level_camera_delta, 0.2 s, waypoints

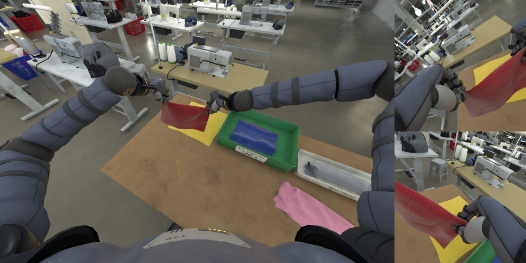R 52 442 465, -43 90 6, -11 -11 99, 0, tips 16 43 122, 21 57 125, 4 53 124, -12 50 122, -27 52 109. L -140 361 450, 10 98 19, -26 21 -94, 0, tips 15 -45 122, 21 -58 125, 4 -57 123, -12 -55 122, -28 -57 109. Base. Head 0 52. Camera 666, 0 79 61, 100 0 0

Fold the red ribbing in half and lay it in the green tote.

R513488501502503491500t501512495i500490496m500497499r500500500l500500500 L506503504499494500500t502489495i500509497m500502499r500499500l500499500 B500500500
